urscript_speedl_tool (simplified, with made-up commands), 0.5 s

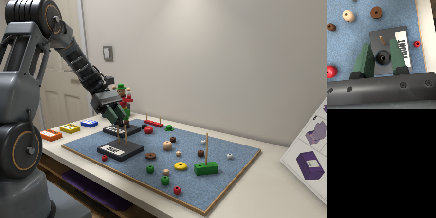R -169 245 795, 58 67 -47, -62 0 -78, 29. Base. Camera 382, -1 26 96, 100 2 0

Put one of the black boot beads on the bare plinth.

speedl(in_tool([-0.059, 0.000, 0.053, 0.00, 0.00, 0.00]), a=5)
rq_move(186)
set_base([0.000, 0.000, 0.000])
